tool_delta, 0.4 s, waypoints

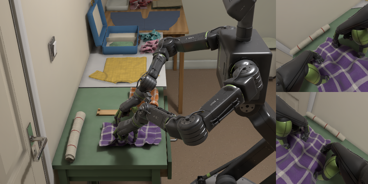R -79 1033 1498, 0 98 -18, -99 -3 -14, 72, tips 15 3 124, 23 89 125, 6 91 125, -10 40 66, -21 39 60. L -80 1032 1376, 2 98 17, 98 1 -20, 50, tips 16 -16 125, 23 -82 126, 6 -81 124, -10 -41 64, -21 -39 57. Base. Camera 1828, -2 50 87, 100 3 0

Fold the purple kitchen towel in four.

R499499504501500500484t499509501i500492500m500493501r500500499l500500500 L498500506500500500450t504455484i499533492m499532493r500500495l501500497 B500501500
